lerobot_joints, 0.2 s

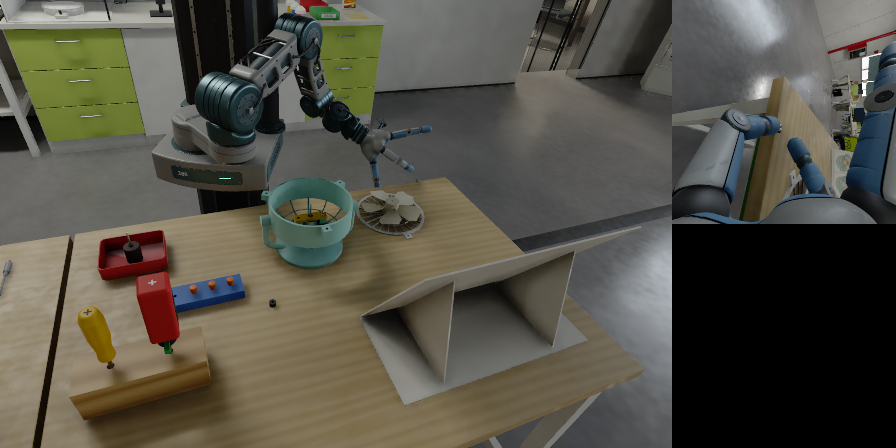R joints -47 -103 60 103 61 -8 130, -48 582 36, 20 88 -43, 91 0 42, 20, tips 0 -19 157, 125 0 138, 0 19 158, -124 0 138. Torso joints 567. Base. Camera 1036 395 654, -78 -1 -62, -7 99 8
{"j1.pos": -47.2, "j2.pos": -103.1, "j3.pos": 60.4, "j4.pos": 103.3, "j5.pos": 60.6, "j6.pos": -7.6, "j7.pos": 130.2, "grip.pos": 12, "thumb_x.pos": 0.0, "thumb_y.pos": -19.4, "thumb_z.pos": 157.2, "index_x.pos": 124.5, "index_y.pos": 0.0, "index_z.pos": 137.5, "middle_x.pos": 0.0, "middle_y.pos": 19.4, "middle_z.pos": 157.7, "ring_x.pos": -123.6, "ring_y.pos": 0.0, "ring_z.pos": 138.4, "t1.pos": 566.9, "forward.pos": 0.0, "left.pos": 0.0, "turn_left.pos": 0.0}

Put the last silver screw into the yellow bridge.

{"j1.pos": -46.3, "j2.pos": -102.4, "j3.pos": 61.6, "j4.pos": 103.2, "j5.pos": 60.2, "j6.pos": -9.5, "j7.pos": 130.3, "grip.pos": 13, "thumb_x.pos": 0.0, "thumb_y.pos": -19.2, "thumb_z.pos": 157.6, "index_x.pos": 124.1, "index_y.pos": 0.0, "index_z.pos": 137.4, "middle_x.pos": 0.0, "middle_y.pos": 19.7, "middle_z.pos": 157.8, "ring_x.pos": -123.8, "ring_y.pos": 0.0, "ring_z.pos": 137.9, "t1.pos": 566.9, "forward.pos": 0.0, "left.pos": 0.2, "turn_left.pos": 0.0}
